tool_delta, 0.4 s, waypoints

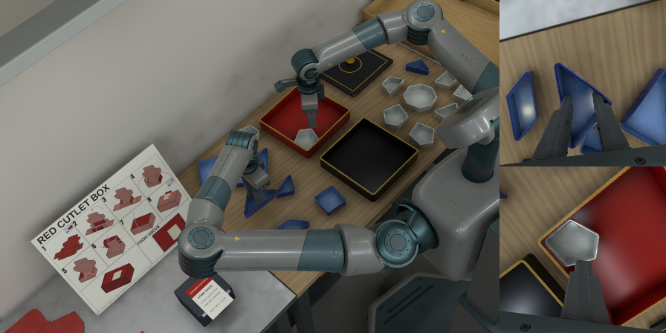R -23 1448 1206, 0 100 0, 1 0 100, 0. L -205 1453 947, 0 100 0, -62 0 78, 29. Base. Camera 2419, -12 80 59, 99 15 0

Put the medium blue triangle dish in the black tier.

R399576491500500514500 L370497486500500523504 B500500500
